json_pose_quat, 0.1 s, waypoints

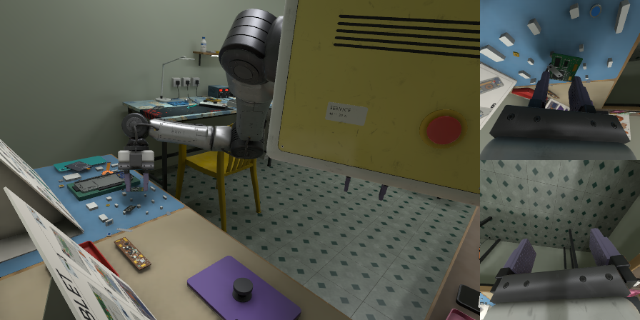R 448 -35 908, 0 0 -100, 0 -100 0, 94. L 92 568 903, -34 -27 -90, 62 -79 0, 35. Base. Camera -499 28 1310, 87 34 -37, 40 -91 9
{"right": {"position": [0.448, -0.035, 0.908], "rotation": [0.000, 1.000, 0.000, 0.000], "gripper": 0.094}, "left": {"position": [0.092, 0.568, 0.903], "rotation": [0.071, 0.922, 0.319, -0.209], "gripper": 0.035}, "base": [0.000, 0.000, 0.000]}

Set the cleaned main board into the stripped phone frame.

{"left": {"position": [0.113, 0.552, 0.900], "rotation": [0.064, 0.935, 0.253, -0.239], "gripper": 0.033}}
